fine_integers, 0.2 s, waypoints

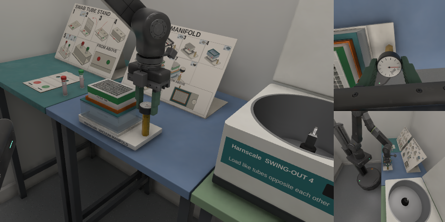R 529 55 932, 0 0 -100, 61 -79 0, 43. Base. Camera 368 -595 1281, 29 84 -47, 96 -28 9
52900,5512,93205,-29721,-10160,31,4304,0,0,0

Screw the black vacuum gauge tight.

52895,5518,93249,-30136,-8854,46,5802,2,1,-2
